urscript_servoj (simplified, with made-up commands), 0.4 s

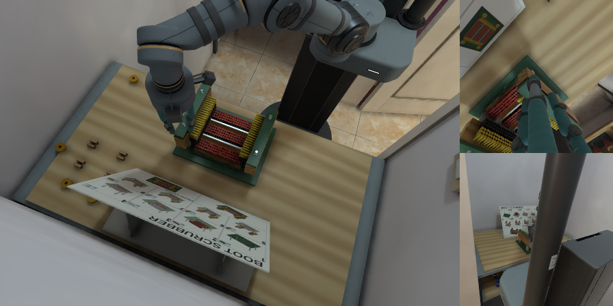R joints 17 23 49 54 -31 95 -68, 556 -353 148, -6 -1 -100, -1 -100 1, 41. Torso joints 758. Base. Camera 886 -119 838, -40 -11 -91, -37 93 5
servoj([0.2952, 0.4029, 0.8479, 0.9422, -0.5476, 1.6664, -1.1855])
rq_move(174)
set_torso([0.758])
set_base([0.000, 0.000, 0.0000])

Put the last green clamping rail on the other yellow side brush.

servoj([0.2928, 0.4062, 0.8577, 0.9449, -0.5436, 1.6522, -1.1801])
rq_move(193)
set_base([0.000, 0.000, 0.0005])
